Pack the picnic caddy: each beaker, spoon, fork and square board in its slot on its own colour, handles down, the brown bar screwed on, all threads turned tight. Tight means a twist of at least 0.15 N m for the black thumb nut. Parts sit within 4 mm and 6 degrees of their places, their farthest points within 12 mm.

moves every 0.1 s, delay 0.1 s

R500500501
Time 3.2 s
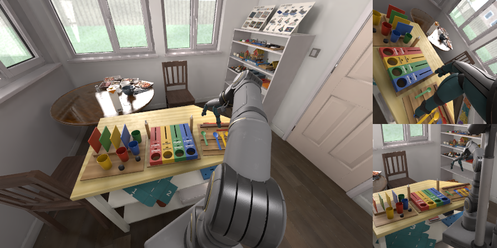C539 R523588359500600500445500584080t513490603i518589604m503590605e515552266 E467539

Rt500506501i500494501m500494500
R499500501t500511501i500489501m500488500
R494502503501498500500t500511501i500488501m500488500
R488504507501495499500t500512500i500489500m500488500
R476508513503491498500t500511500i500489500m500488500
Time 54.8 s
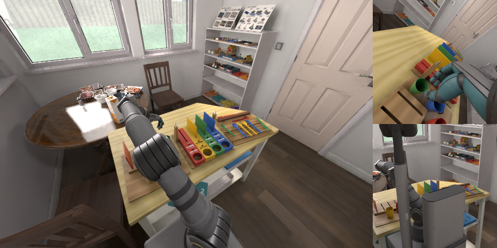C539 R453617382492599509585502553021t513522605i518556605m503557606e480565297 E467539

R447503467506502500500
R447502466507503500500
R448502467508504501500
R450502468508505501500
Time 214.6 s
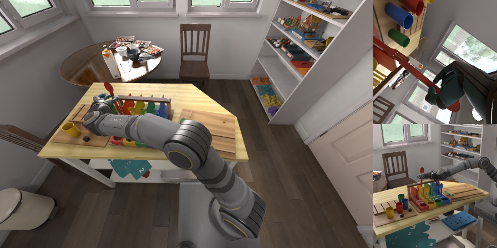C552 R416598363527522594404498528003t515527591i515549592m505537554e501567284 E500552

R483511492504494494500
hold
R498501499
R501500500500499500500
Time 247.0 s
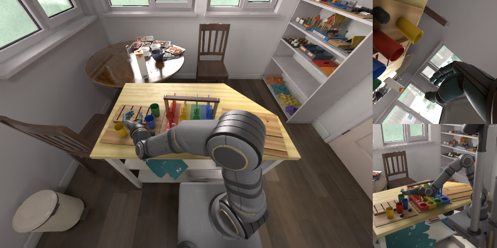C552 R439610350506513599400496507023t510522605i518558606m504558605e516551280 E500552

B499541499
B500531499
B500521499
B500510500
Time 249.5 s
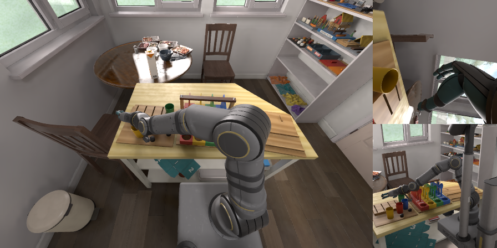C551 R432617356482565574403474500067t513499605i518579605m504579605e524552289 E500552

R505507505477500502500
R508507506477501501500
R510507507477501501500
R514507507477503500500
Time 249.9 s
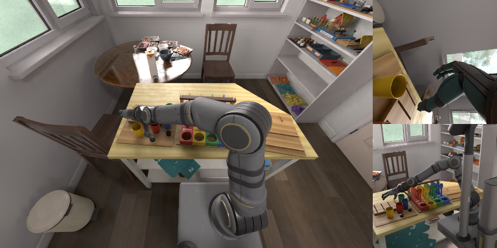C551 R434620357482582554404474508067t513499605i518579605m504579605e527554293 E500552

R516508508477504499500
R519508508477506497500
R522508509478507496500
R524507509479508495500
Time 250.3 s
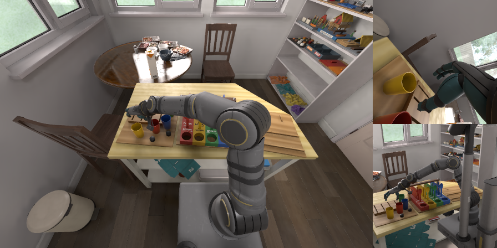C551 R439623359486594531404480520067t513499605i518579605m504579605e527555295 E500552

R526507509480509494500
R527508510481511494500
R528508510482511493500
R524507509486510494500
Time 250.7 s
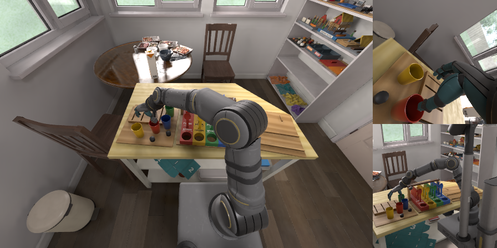C551 R448626362495599510406492534067t513499605i518579605m504579605e525556296 E500552

R520505507489508495500
R512503505
hold
R503500501499501500500
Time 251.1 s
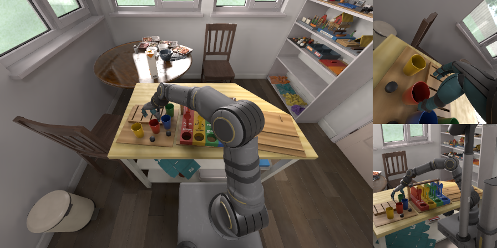C551 R453628363500600500409500541067t513499605i518579605m504579605e525556297 E500552

hold
R501499500
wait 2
R500506501
R499513501
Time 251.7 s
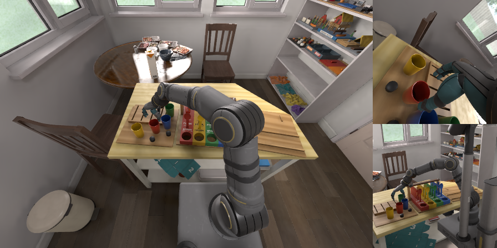C551 R454628363500600500409500542067t513499605i518579605m504579605e525557297 E500552

R499524501
R498530501
R499531501
R500526500
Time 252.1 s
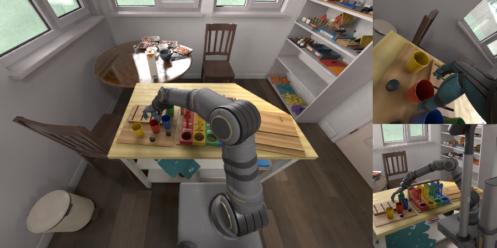C551 R453636364500600500409500542067t513499605i518579605m504579605e524559300 E500552

R501519500
R501512500
R501506500
hold
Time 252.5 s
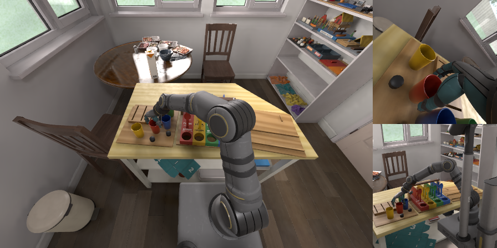C551 R453642364500600500409500542067t513499605i518579605m504579605e524561302 E500552

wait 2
Rt500502500i500497500m500497500
Rt500504500i500495500m500495500
Rt500504500
Rt500504500i500495500m500495500
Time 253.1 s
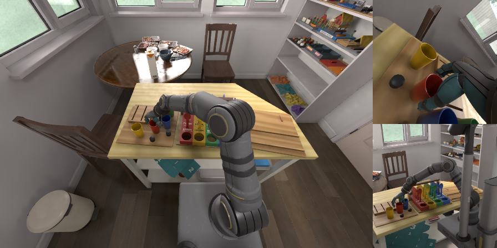C551 R453642364500600500409500542062t513501605i518576605m504576605e524561302 E500552

Rt500504500i500495500m500495500
Rt500504500i500495500m500495500
Rt500504500i500495500m500495500
Rt500504500i500495500m500495500
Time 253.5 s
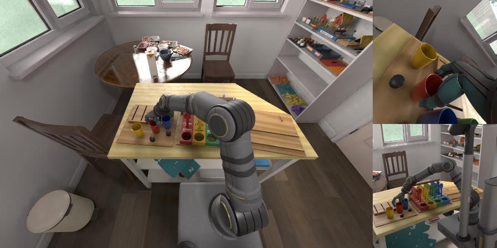C551 R453642364500600500409500542052t513506605i518570605m504570605e524561302 E500552

Rt500500499i500495500m500495500
Rt500501500i500499500m500499500
Rt500507500i499498500
Rt500513500i499496499m500499499
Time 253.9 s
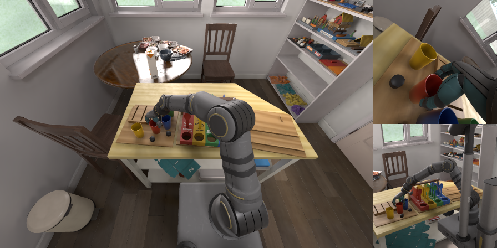C551 R453642364500600500409500542050t513505604i518567605m504567606e524561302 E500552

Ri499494499m500497499
Rt501512499i500492499m500495499
hold
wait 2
R501498500
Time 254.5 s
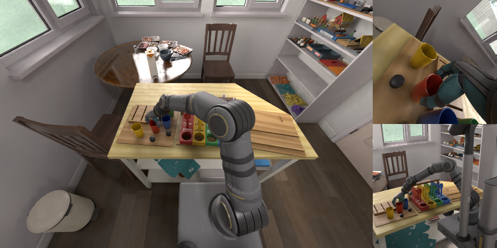C551 R453642364500600500409500542047t513508604i518567605m504568605e524561302 E500552

R501494500
R501488500
R501477500
R501466500
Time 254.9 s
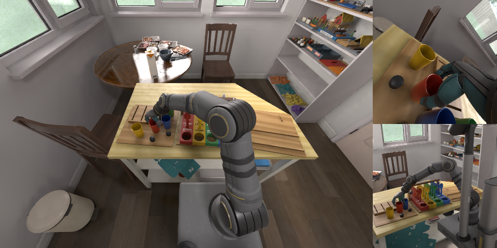C551 R453640363500600500409500542047t513508604i518567605m504568605e524560302 E500552

R504454499500499500500
R509448498499498500500
R521454493497496500500
R534465488495493500500
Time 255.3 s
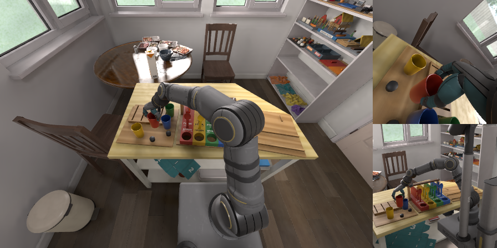C551 R454626363500600499409500540047t513508604i518567605m504568605e525557297 E500552

R548482482494489500500
R557495479494487500500
R561506477496486501500
R562512478498485501500
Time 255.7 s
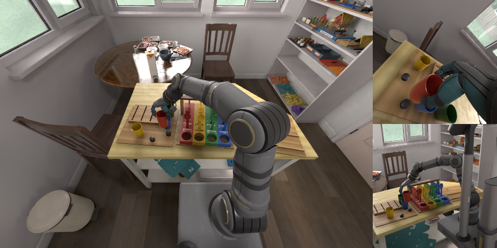C551 R472620356501600493404502527047t513508604i518567605m504568605e534551289 E500552

R561515480501486501500
R558516482504487501500
R549514486505489500500
R537510490505492500500
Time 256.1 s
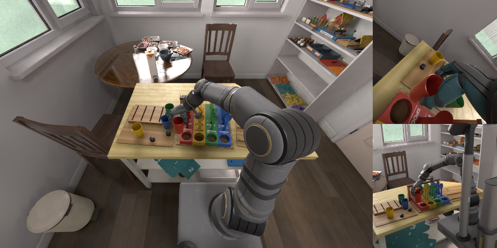C551 R491625350500600497401500512047t513508604i518567605m504568605e538548282 E500552

R523506495504495500500
hold
hold
Rt499511499
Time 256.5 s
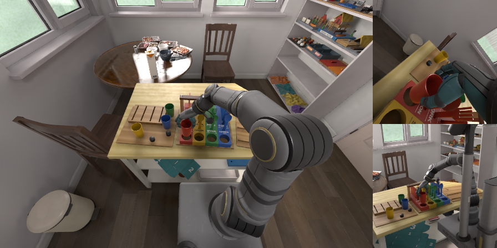C551 R497626349500600500400500508047t513508604i518567605m504568605e538548280 E500552

R501500501
hold
hold
R501505500500500499500
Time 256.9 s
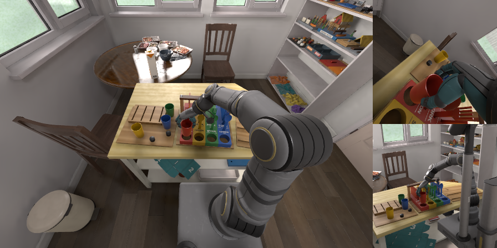C551 R497627349500600500400500508047t512508604i518567605m504568605e539548280 E500552

R500510500
R500518500500500498500t502512499
R499522500
R500524500
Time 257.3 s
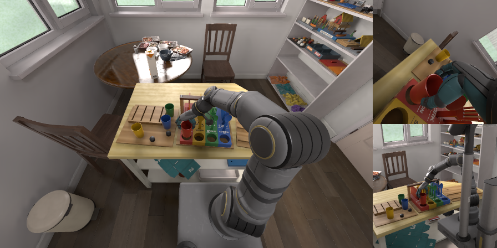C551 R497632349502600500400502508047t512508604i518567605m504568605e539548282 E500552

R500523500
R500521500
R500518500e498503509
R501514500
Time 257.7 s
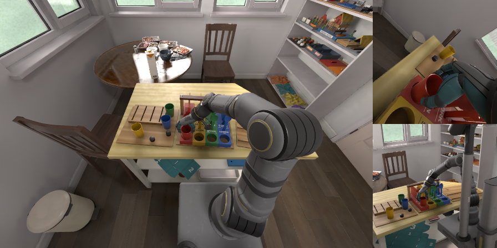C551 R497638349502600500400502508047t513508604i518567605m504568605e540549285 E500552

R501510500
hold
hold
hold
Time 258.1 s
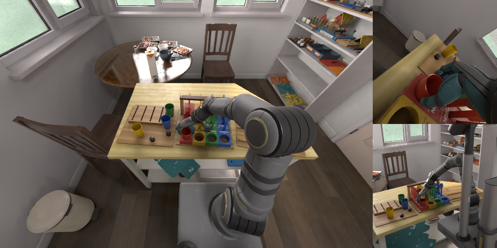C551 R497642349502600500400502508047t513508604i518567605m504568605e539550287 E500552

Rt500509500i500495500m500496500
Rt500503500i500498500m500499500
Rt500499500i500501500m500501500
Rt500499500i500501500
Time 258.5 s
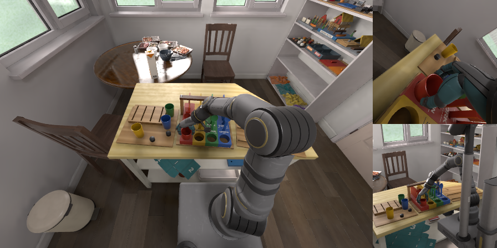C551 R497642349502600500400502508050t513506604i518568605m504569605e539550287 E500552

Rt500498500i500502500m500502500
Rt500498500i500503500m500503500
Rt500495500i500507500m500507500
Rt500492500i500510500m500509500
Rt500494500
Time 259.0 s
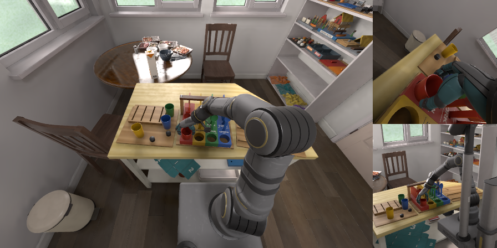C551 R497642349502600500400502508061t513501604i518575605m504575606e539550287 E500552

Rt500497500
hold
Rt500501500m500501500
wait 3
R501497500
R501491500
R500484500
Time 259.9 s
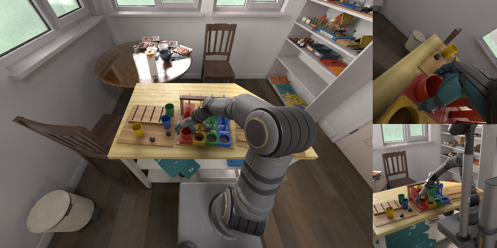C551 R497641349502600500400502508068t512499604i518579605m504579605e539550287 E500552

R498477501498502498500
R495474502496505496500
R490478504494510493500
R486485505492514491500
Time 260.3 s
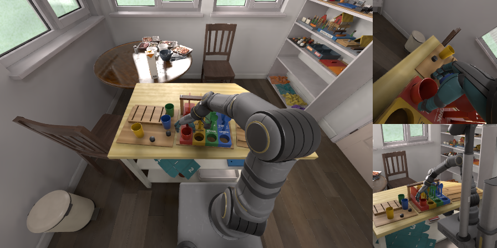C551 R496634349505600498401505511068t512499604i518579605m504580605e537549283 E500552

R483492506492516490500
R481495506492518489500
R479496507493519489500
R477496507494520489500
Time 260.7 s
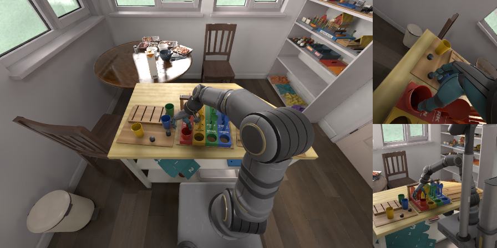C551 R491631350514598488405517526068t512499604i518579605m504580605e535549285 E500552

R476496507496521490500
R474496507498522490500
R472496507500522491500
R471496508501522492500
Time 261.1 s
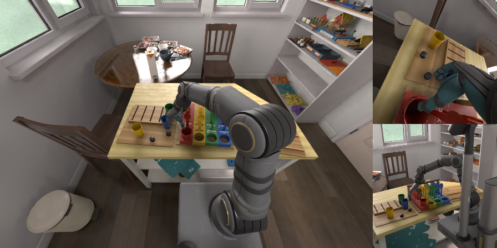C551 R482630352523595477418531548068t512499604i518579605m504580605e530551288 E500552

R470496508503522493500
R469497507504522494500
R467497507506522496500
R466498506507522497500
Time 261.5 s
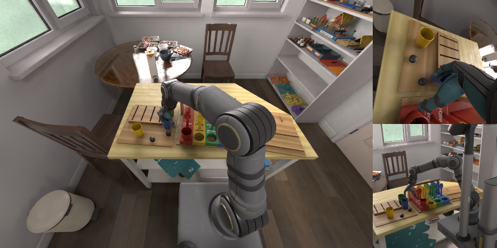C551 R473629354525593474434536566068t512499604i518579605m504580605e525553290 E500552

R465498506508522498500
R463499505509521499500
R461499504510520501500
R460499503511520503500
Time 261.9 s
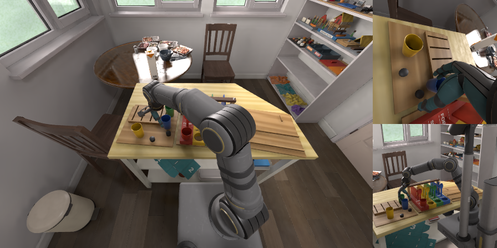C551 R461628356522595476454531583068t512499604i518579605m504580605e517556291 E500552

R458499502512519505500
R457498501513519506500
R456498500513517508500
R457499498513516509500
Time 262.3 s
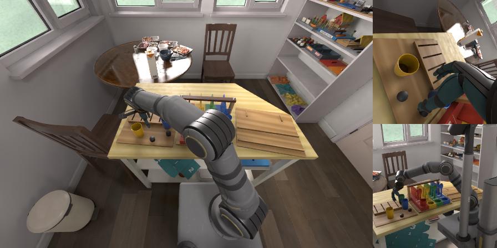C551 R445628358512598486476516596068t512499604i518579605m504580605e506560290 E500552

R463499498512513509500
R471499497509510507500
R482499498506506505500
hold
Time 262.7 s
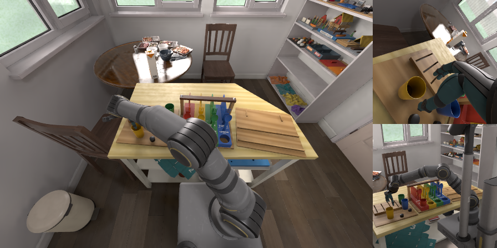C551 R433628357503600497488503599068t512499604i518579605m504580605e500563288 E500552

hold
hold
hold
R501506501
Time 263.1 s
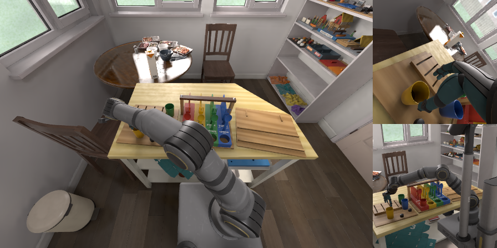C551 R431628357500600500491500600068t512499604i518579605m504580605e499564287 E500552

R500513501
R500524501
R500530501
R501530501
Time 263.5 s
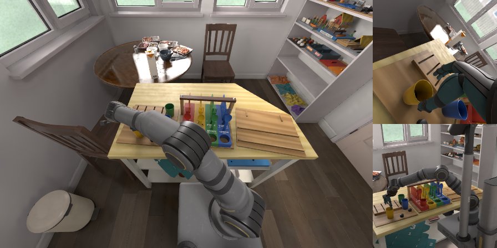C551 R430633357500600500490500600068t512499604i518579605m504580605e498565287 E500552

R501526501
R501518500
R501512500
R501506500
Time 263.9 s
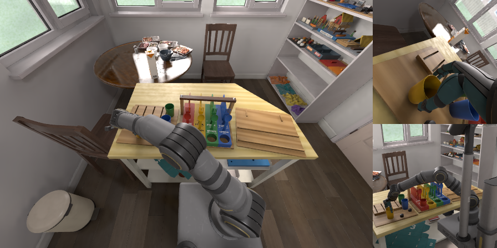C551 R430641357500600500491500600068t512499604i518579605m504580605e496567288 E500552

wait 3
Rt500503500i500497500m500498500
Rt500505500i500495500m500495500
Rt500505500
Rt500505500i500495500m500495500
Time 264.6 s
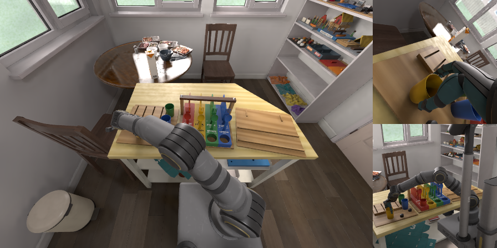C551 R431643357500600500491500600061t513502604i518576605m504577605e495568288 E500552

Rt500505500i500495500m500495500
Rt500505500i500495500m500495500
Rt500505500i500495500m500495500
Rt500505500i500495500m500495500
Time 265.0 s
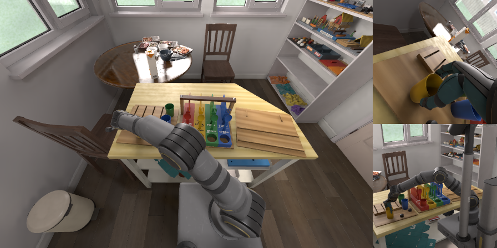C551 R431642357500600500491500600051t513507604i518571605m504571606e495568288 E500552

Rt500501500i500499500m500499500
Rt500505500i499498500
Rt501510499i499495499m500498499
Rt501512499i499493499m500497499
Rm500496499
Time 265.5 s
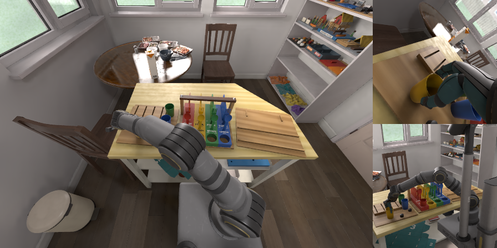C551 R431643357500600500491500600048t513509604i518569605m504570605e495568288 E500552

Rt500512499i500492499m500495499
hold
Ri500492500
hold
hold
